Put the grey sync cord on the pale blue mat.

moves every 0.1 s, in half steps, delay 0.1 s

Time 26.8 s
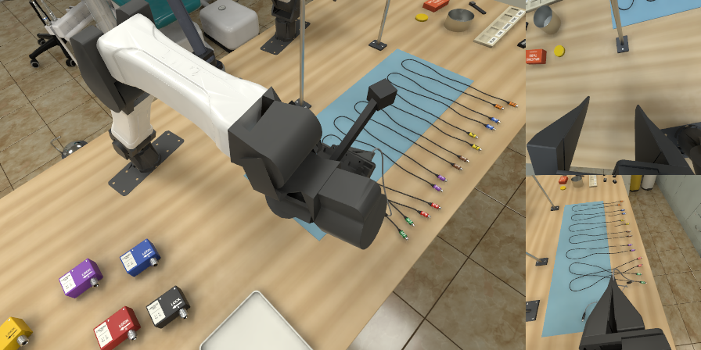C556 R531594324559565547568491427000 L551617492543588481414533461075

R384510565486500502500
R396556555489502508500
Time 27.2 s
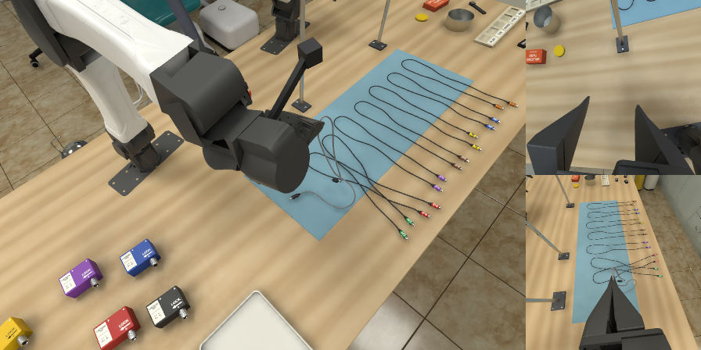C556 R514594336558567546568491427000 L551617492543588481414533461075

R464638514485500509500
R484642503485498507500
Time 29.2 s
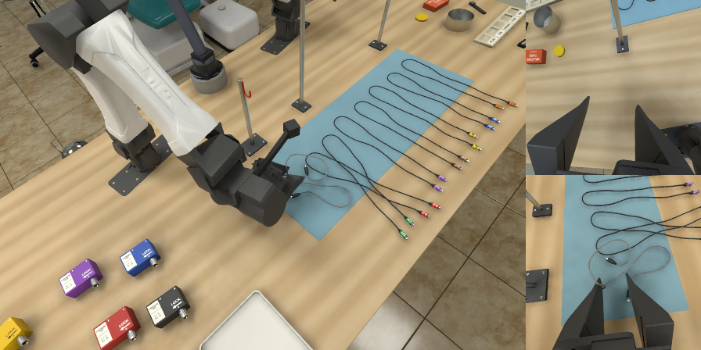C556 R506634339549578540569494428040 L551617492543588481414533461075

R453416462500502500500
R452388458499502494500
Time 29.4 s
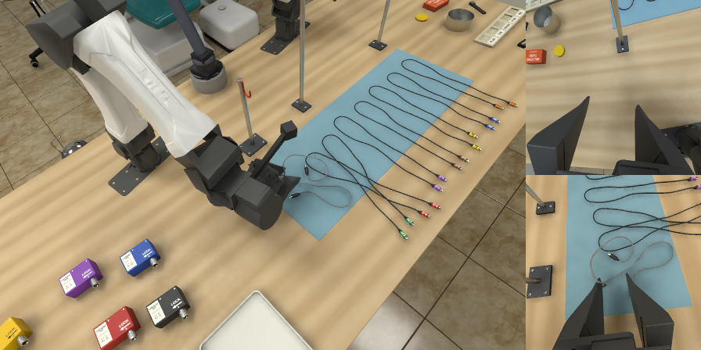C556 R503633337547578540568496427040 L551617492543588481414533461075

R451376462503500493500
R446374471507498495500
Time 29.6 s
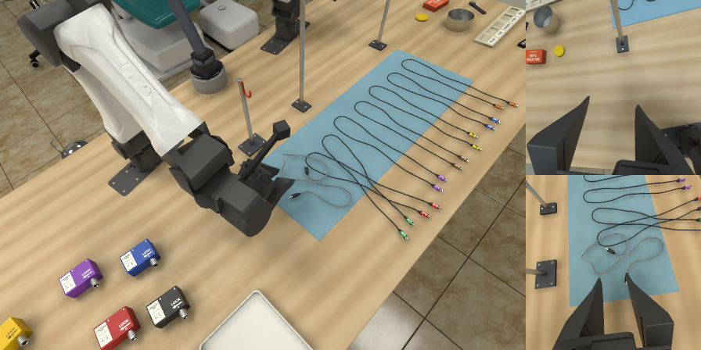C556 R501625332550578538567493426040 L551617492543588481414533461075

R446384481511496496500
R448398491512496498500
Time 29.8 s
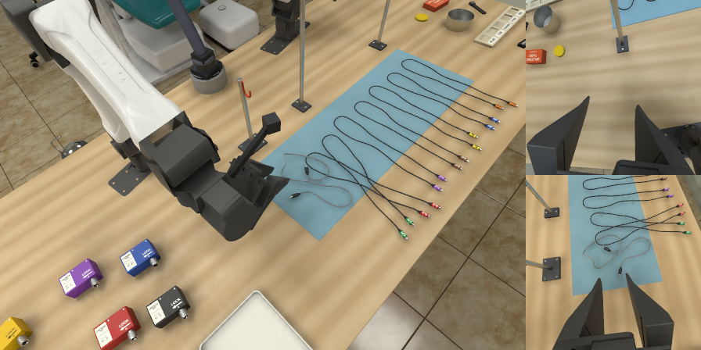C556 R498617328551578537566492425040 L551617492543588481414533461075

R456420502
hold
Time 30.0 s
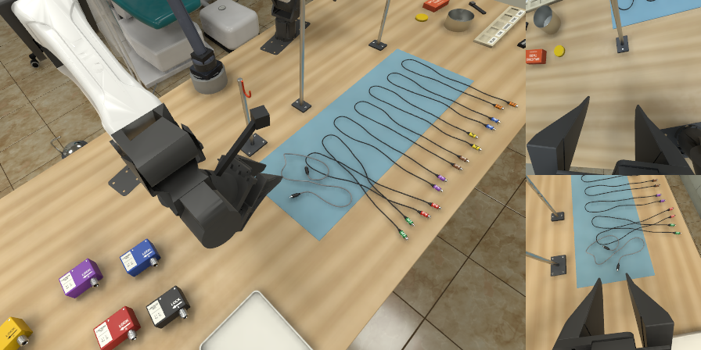C556 R495612326552577537565493425040 L551617492543588481414533461075

R480462514
hold
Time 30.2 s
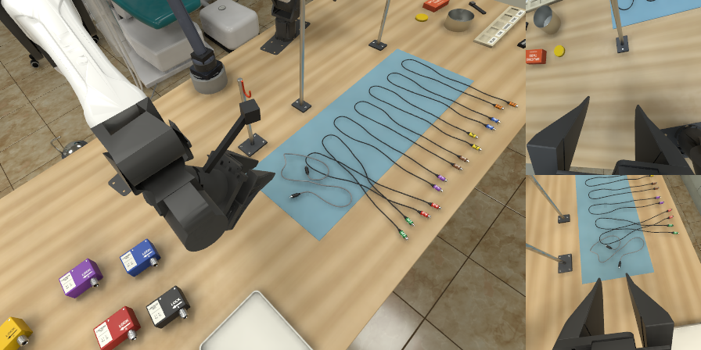C556 R492608326550577540566495425040 L551617492543588481414533461075

hold
hold
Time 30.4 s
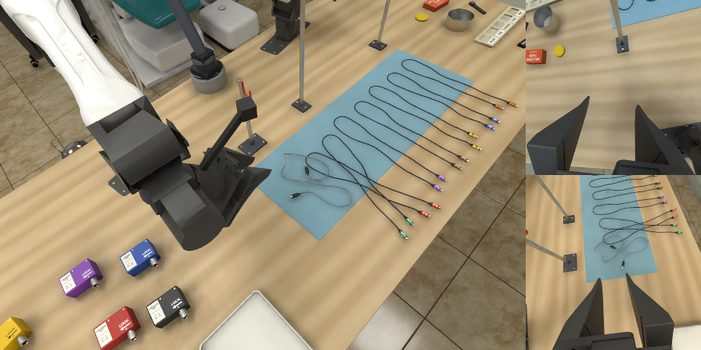C556 R491608327549577542567498426040 L551617492543588481414533461075

hold
R502478500499500492500
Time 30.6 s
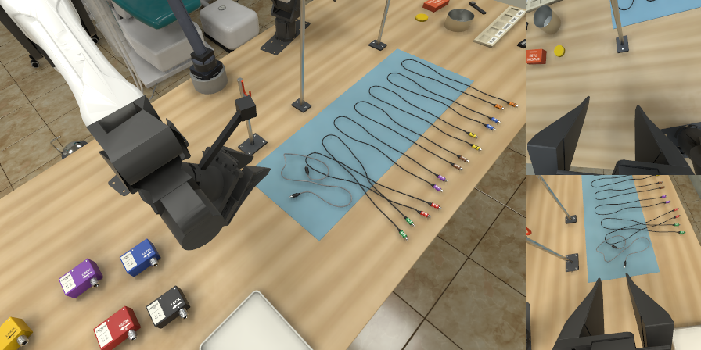C556 R491608327549577542567498426040 L551617492543588481414533461075

hold
hold
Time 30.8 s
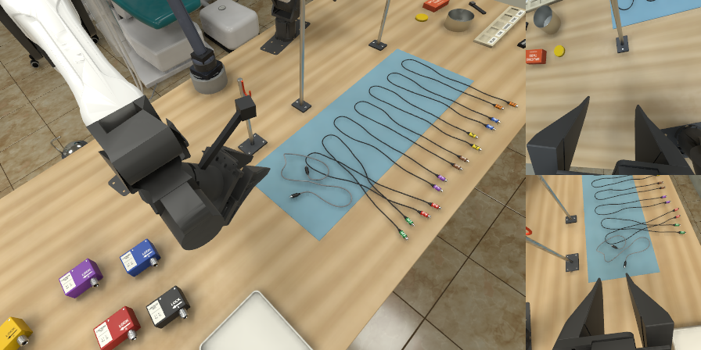C556 R491607327549576542567498426040 L551617492543588481414533461075

hold
hold
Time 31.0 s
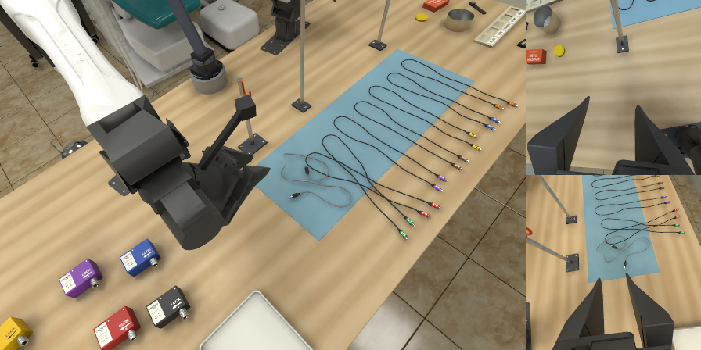C556 R491607327549576542567498426040 L551617492543588481414533461075

hold
hold
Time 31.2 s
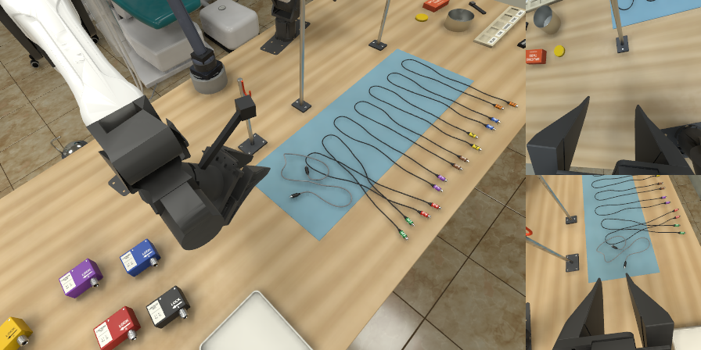C556 R491607327549576542567498426040 L551617492543588481414533461075

done
